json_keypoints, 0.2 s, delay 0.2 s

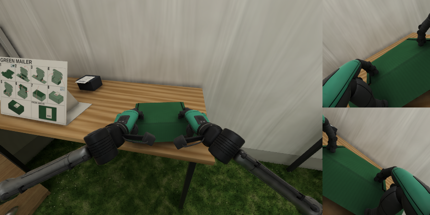R 559 -92 848, 47 18 -87, 87 9 49, 73, tips 15 4 124, 24 89 126, 7 95 126, -10 40 66, -21 39 60. L 553 88 851, 45 -14 -88, -89 2 -46, 68, tips 15 -6 125, 23 -89 126, 7 -91 125, -10 -40 60, -21 -40 54. Base. Head 0 21. Camera 202 0 1202, 81 0 -59, 0 -100 0
{"right": {"points": [503.0, -112.8, 952.3, 519.1, -95.7, 825.8, 599.5, -87.4, 871.1], "thumb": [15.1, 4.2, 124.1], "index": [23.7, 89.2, 125.5], "middle": [7.1, 94.6, 126.2], "ring": [-9.7, 40.4, 66.1], "little": [-21.5, 38.9, 59.6]}, "left": {"points": [499.4, 105.1, 957.3, 514.2, 89.1, 831.3, 592.8, 87.5, 871.7], "thumb": [15.3, -6.3, 124.8], "index": [23.2, -88.9, 125.8], "middle": [7.1, -90.5, 124.8], "ring": [-9.9, -40.4, 60.3], "little": [-21.5, -40.3, 54.2]}, "base": [0.0, 0.0, 0.000], "head": [-0.001, 0.375]}

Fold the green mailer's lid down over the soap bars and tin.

{"right": {"points": [534.0, -107.3, 967.8, 519.4, -96.6, 842.8, 596.1, -89.3, 859.3], "thumb": [15.0, 15.3, 124.2], "index": [23.7, 83.7, 125.5], "middle": [6.1, 91.8, 125.8], "ring": [-9.7, 40.4, 63.1], "little": [-20.5, 38.9, 56.6]}, "left": {"points": [529.8, 101.9, 972.7, 505.3, 88.8, 846.5, 599.3, 88.0, 864.6], "thumb": [15.3, -1.4, 124.8], "index": [24.2, -91.7, 125.8], "middle": [6.1, -92.5, 125.8], "ring": [-10.0, -39.8, 66.2], "little": [-21.1, -38.8, 59.2]}, "head": [0.002, 0.378]}
